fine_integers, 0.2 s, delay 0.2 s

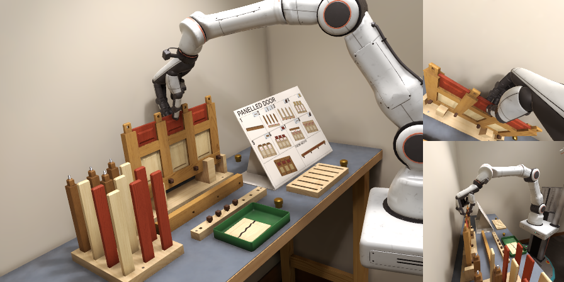R 788 -85 295, 1 1 -100, 94 -33 0, 3, tips 21 53 177, 34 76 178, 9 77 178, -14 61 79, -31 60 72. Base. Camera 99 1050 610, 42 -85 -30, -91 -41 -11
78810,-8471,29516,-25600,-18168,-154,254,2123,5276,17657,3351,7586,17835,895,7733,17783,-1413,6091,7912,-3136,5985,7217,0,0,0

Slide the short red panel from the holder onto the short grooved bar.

78786,-8493,29220,-25612,-18175,-167,0,2489,7086,17054,3051,6288,17328,822,6892,17379,-1431,6125,7868,-3082,5980,7221,1,5,0
